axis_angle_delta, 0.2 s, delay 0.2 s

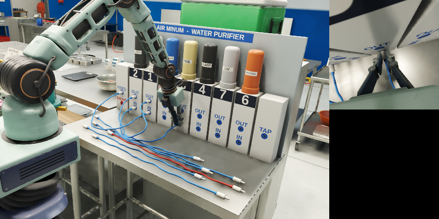R 665 -49 62, 42 -1 -91, -1 -100 0, 13. Base. Camera -316 -681 563, 76 55 -36, 60 -80 5

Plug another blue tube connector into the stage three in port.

position: -0.2 0.0 0.7; rotation: 0.01 -0.05 1.00 0.5; gripper: 2.6
base: -0.1 0.0 0.0
